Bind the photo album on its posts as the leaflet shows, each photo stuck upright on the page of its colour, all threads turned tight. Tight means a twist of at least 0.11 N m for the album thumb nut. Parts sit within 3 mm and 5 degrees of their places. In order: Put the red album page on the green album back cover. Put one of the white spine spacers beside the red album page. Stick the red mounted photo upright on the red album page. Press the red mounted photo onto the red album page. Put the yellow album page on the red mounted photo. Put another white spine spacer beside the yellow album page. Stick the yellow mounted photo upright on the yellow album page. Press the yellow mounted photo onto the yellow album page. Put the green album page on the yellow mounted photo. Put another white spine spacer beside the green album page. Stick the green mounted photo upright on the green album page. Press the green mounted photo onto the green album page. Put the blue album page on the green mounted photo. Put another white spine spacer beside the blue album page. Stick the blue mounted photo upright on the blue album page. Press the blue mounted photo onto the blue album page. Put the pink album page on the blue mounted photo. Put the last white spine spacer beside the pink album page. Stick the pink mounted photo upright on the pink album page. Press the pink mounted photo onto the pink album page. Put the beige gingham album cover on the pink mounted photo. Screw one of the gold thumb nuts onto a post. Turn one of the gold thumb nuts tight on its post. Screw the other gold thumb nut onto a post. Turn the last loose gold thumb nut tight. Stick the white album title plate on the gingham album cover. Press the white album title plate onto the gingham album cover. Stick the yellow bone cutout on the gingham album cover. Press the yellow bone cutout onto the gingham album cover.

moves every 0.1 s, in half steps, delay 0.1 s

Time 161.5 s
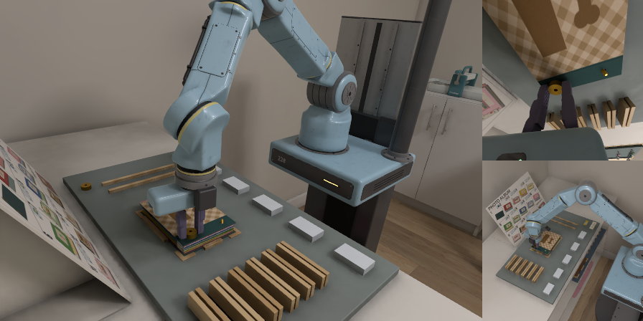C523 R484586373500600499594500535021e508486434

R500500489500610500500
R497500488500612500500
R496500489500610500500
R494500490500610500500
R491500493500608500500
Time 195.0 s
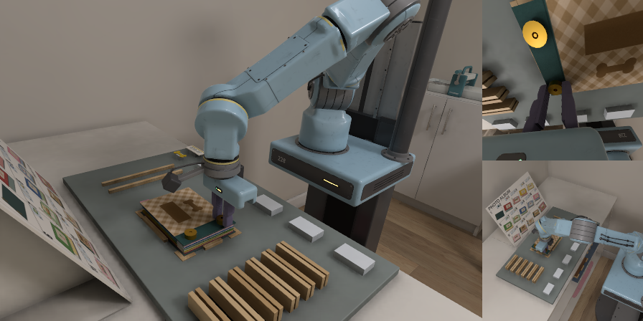C523 R493586385501600500451500587021e560492406

R505502502500554500507
hold
hold
hold
R496500501501472502500
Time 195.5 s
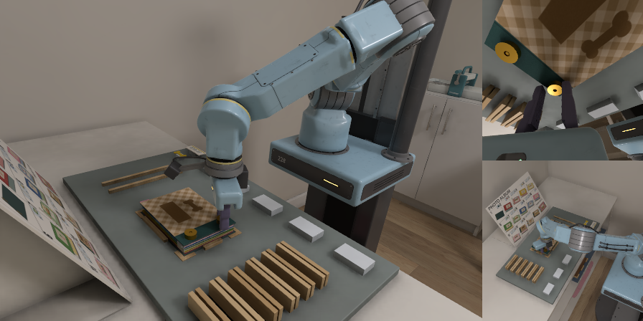C523 R494586386501600500481500598028e562495405

R493500503500438500500
R489500500500414500500
R489500494500398500500
R492500490500390500500
R492498490500388500500
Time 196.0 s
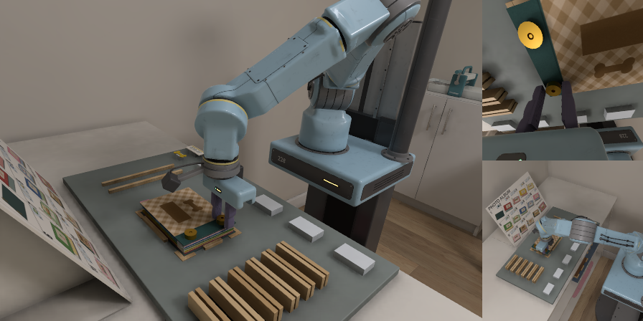C523 R492587385500600500421500561028e553487410

R496498489500386500500
R499500487500386500500
R501500487500390500500
R503498486500388500500
R506500489502388499500
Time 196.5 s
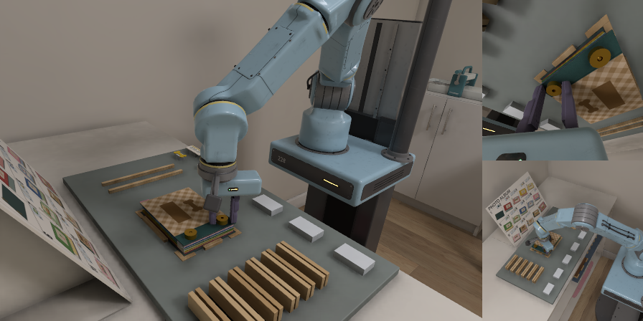C523 R492586382500600500408500460028e543481417

R507500491502388499500
R510500494500390500500
R511500496500390500500
R512500497500390500500
R513500499500388500500
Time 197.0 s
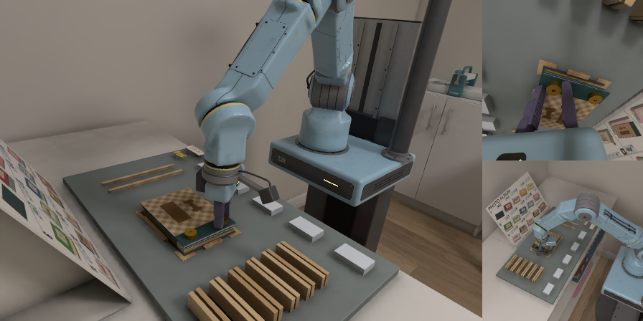C523 R494586380500600500492500400028e534478423

R512500504500388500500
R513500506500390500500
R512500508500388500500
R508500510500388500500
R505500513500388500500
